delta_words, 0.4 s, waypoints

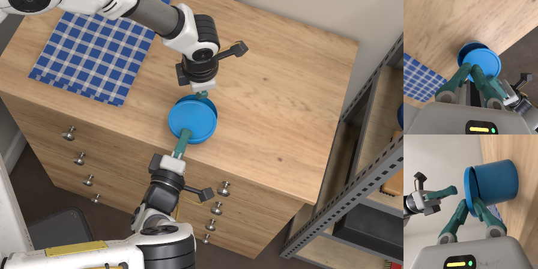R 36 991 426, 33 0 94, 0 100 0, 2. L 64 936 507, 9 100 2, 20 0 -98, 0. Camera 1078, 6 91 40, 100 -7 0

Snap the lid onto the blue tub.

R down 6 away 1 tipaway 0 open 47 L right 0 tipaway 0 open 1
